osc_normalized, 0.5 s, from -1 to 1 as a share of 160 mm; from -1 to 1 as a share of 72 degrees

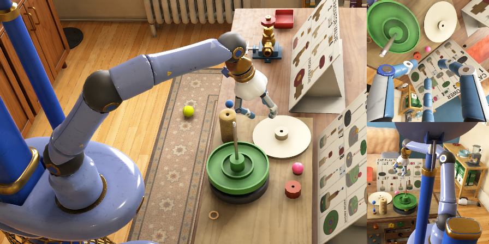R 539 271 296, 25 15 -96, 82 49 30, 48, tips 0 -32 146, 27 16 147, -28 16 147. Base. Camera 796 -711 1311, -32 62 -71, 93 33 -13

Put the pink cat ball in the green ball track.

[0.322, 0.038, -0.601, 0.017, -0.021, 0.105, 0.32, 0.000, 0.000, 0.000, 0.000, 0.000, 0.000, 0.000, 0.000, 0.000, 0.000, 0.000, 0.000]
